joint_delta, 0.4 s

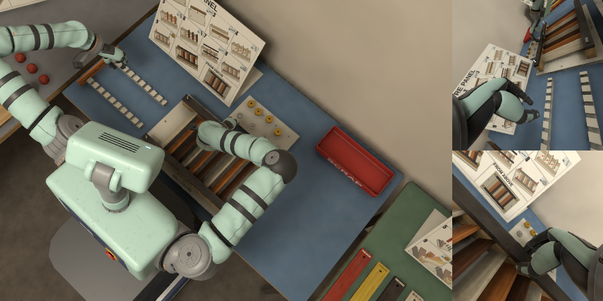R joints 107 28 -111 109 -152 78 -82, 457 0 894, 1 -3 -100, 100 1 1, 21, tips 13 23 104, 17 56 105, 4 57 105. L joints 47 120 -67 122 150 -35 -50, 357 402 981, 0 0 -100, -70 71 0, 5, tips 13 -26 105, 13 -52 106, 6 -36 62. Torso joints 258. Base. Camera 6 -306 2305, 27 18 -95, 67 -74 5

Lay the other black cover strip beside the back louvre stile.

R500500500501500500500514t500492500i500507500m500507500 L500500500500500500500501t500499500i500500500m500500500 B500500500
